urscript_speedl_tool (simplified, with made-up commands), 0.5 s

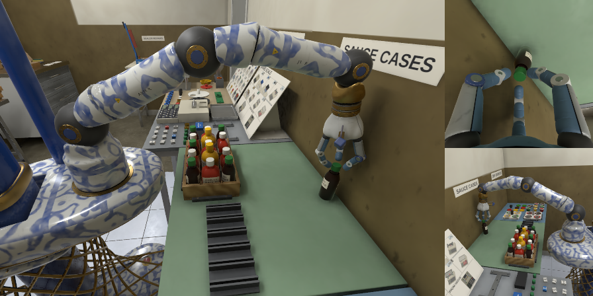R 323 329 460, 18 98 0, -49 9 87, 33, tips 0 -24 146, 21 12 147, -21 12 147. Base. Camera 465, 0 53 85, 100 0 0

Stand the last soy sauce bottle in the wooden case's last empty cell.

speedl(in_tool([0.005, 0.003, 0.022, 0.00, 0.00, 0.00]), a=5)
rq_move(243)
set_thumb([0.000, 0.012, 0.000])
set_index([-0.013, -0.007, 0.000])
set_middle([0.011, -0.008, 0.000])
set_base([0.000, 0.000, 0.000])
